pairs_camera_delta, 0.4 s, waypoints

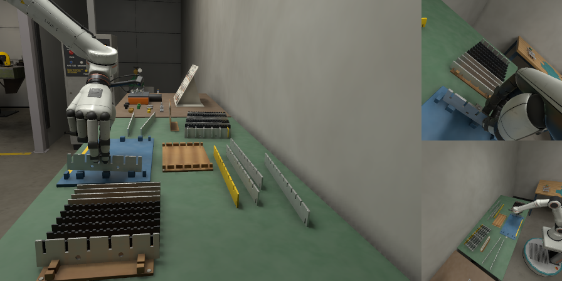R -297 39 852, -6 98 18, 16 19 -97, 0, tips 22 57 176, 33 77 178, 9 77 177, -14 60 79, -31 59 72. Base. Camera 344, 2 -96 -26

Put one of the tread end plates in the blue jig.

position x=+1 y=+3 z=+1 rotation rx=+0.1 ry=+0.1 rz=-0.6 thumb thumb_x=+1 thumb_y=+15 thumb_z=-5 index index_x=-2 index_y=-8 index_z=-3 middle middle_x=-1 middle_y=-6 middle_z=-3 ring ring_x=+0 ring_y=+0 ring_z=+0 little little_x=+1 little_y=+0 little_z=+1 | base forward=+0 left=+0 turn_left=+0.0
